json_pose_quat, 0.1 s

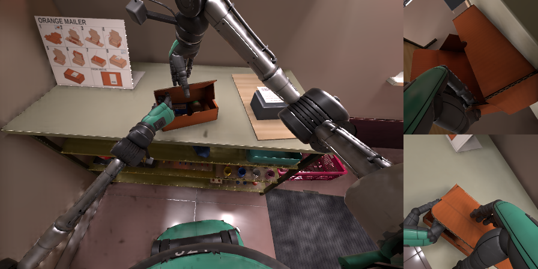R 526 5 195, -23 0 -97, 93 30 -22, 92, tips 15 -7 125, 21 101 126, 4 100 126, -13 101 122, -28 99 105. L 555 89 108, 97 21 -8, -21 97 -6, 0, tips 15 -31 123, 20 -42 122, 4 -44 123, -12 -52 119, -28 -79 109. Base. Head -7 44. Camera 148 -9 439, 60 -9 -79, -12 -99 2
{"right": {"position": [0.526, 0.005, 0.195], "rotation": [0.091, -0.586, -0.802, 0.069], "gripper": 0.092, "thumb": [0.015, -0.007, 0.125], "index": [0.021, 0.101, 0.126], "middle": [0.004, 0.100, 0.126], "ring": [-0.013, 0.101, 0.122], "little": [-0.028, 0.099, 0.105]}, "left": {"position": [0.555, 0.089, 0.108], "rotation": [0.678, -0.100, 0.727, 0.050], "gripper": 0.000, "thumb": [0.015, -0.031, 0.123], "index": [0.020, -0.042, 0.122], "middle": [0.004, -0.044, 0.123], "ring": [-0.012, -0.052, 0.119], "little": [-0.028, -0.079, 0.109]}, "base": [0.000, 0.000, 0.000], "head": [-0.121, 0.759]}

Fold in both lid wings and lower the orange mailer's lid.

{"right": {"position": [0.527, 0.004, 0.193], "rotation": [0.092, -0.584, -0.804, 0.066], "index": [0.021, 0.100, 0.126], "ring": [-0.013, 0.100, 0.122], "little": [-0.028, 0.101, 0.104]}, "left": {"position": [0.556, 0.090, 0.106], "rotation": [0.677, -0.101, 0.727, 0.051], "thumb": [0.020, -0.057, 0.112], "index": [0.018, -0.024, 0.111], "middle": [0.005, -0.037, 0.119], "ring": [-0.012, -0.053, 0.120], "little": [-0.027, -0.078, 0.109]}}
